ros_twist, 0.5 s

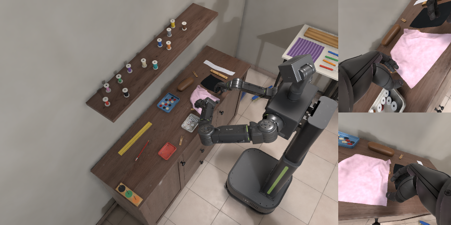R 531 -112 293, 17 28 -95, 91 -42 4, 28, tips 13 19 104, 20 60 105, 5 60 105, -8 34 55, -18 33 50. L 554 66 288, 0 0 -100, -93 37 0, 28, tips 13 -19 104, 20 -59 105, 5 -60 105, -8 -34 55, -18 -33 50. Base. Camera -22 1014 1903, 38 -41 -83, -79 -60 -7

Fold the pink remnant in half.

right_twist: {linear: {x: 0.004, y: 0.009, z: -0.004}, angular: {x: -0.34, y: 0.11, z: 0.59}}
right_gripper: {position: 0.029}
right_thumb: {thumb_x: 0.000, thumb_y: 0.000, thumb_z: 0.000}
right_index: {index_x: 0.000, index_y: 0.000, index_z: 0.000}
right_middle: {middle_x: 0.000, middle_y: 0.000, middle_z: 0.000}
right_ring: {ring_x: 0.000, ring_y: 0.000, ring_z: 0.000}
right_little: {little_x: 0.000, little_y: 0.000, little_z: 0.000}
left_twist: {linear: {x: 0.000, y: 0.000, z: -0.001}, angular: {x: 0.00, y: 0.00, z: 0.00}}
left_gripper: {position: 0.028}
left_thumb: {thumb_x: 0.000, thumb_y: 0.000, thumb_z: 0.000}
left_index: {index_x: 0.000, index_y: 0.000, index_z: 0.000}
left_middle: {middle_x: 0.000, middle_y: 0.000, middle_z: 0.000}
left_ring: {ring_x: 0.000, ring_y: 0.000, ring_z: 0.000}
left_little: {little_x: 0.000, little_y: 0.000, little_z: 0.000}
cmd_vel: {linear: {x: 0.000, y: 0.000}, angular: {z: 0.000}}
